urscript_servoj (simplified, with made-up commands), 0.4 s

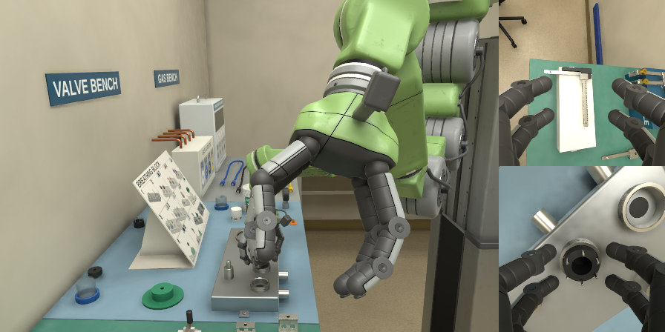R joints -34 -13 59 53 40 -114 22, 436 55 922, 5 7 -100, 64 76 9, 48, tips 18 -32 146, 18 32 146, -18 32 146, -18 -33 147. L joints 59 10 56 79 49 -133 171, 369 684 1253, 32 55 -77, 94 -7 34, 57, tips 18 37 146, 18 -37 147, -18 -37 147, -18 37 147. Torso joints 836. Base. Camera 393 967 1407, 7 -97 -25, -100 -6 -3
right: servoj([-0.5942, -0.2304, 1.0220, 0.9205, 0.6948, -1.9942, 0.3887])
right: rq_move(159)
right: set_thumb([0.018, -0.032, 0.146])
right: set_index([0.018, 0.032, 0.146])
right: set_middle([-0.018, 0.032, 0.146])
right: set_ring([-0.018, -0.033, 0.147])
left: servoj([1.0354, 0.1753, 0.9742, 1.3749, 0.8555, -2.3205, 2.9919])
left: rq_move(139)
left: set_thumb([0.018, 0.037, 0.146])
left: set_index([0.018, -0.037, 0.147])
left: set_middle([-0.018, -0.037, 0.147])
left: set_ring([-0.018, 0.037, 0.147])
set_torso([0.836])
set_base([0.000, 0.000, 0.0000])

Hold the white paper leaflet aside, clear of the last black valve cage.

right: servoj([-0.5053, -0.3393, 1.1587, 1.0310, 0.8167, -2.2045, 0.3627])
right: set_thumb([0.018, -0.031, 0.146])
right: set_ring([-0.018, -0.033, 0.146])
left: servoj([0.8286, 0.1038, 1.1050, 1.3240, 0.9090, -2.4940, 2.8145])
left: rq_move(179)
left: set_thumb([0.018, 0.024, 0.144])
left: set_index([0.018, -0.020, 0.143])
left: set_middle([-0.018, -0.020, 0.143])
left: set_ring([-0.018, 0.019, 0.143])
set_torso([0.838])
set_base([0.000, 0.000, 0.0002])
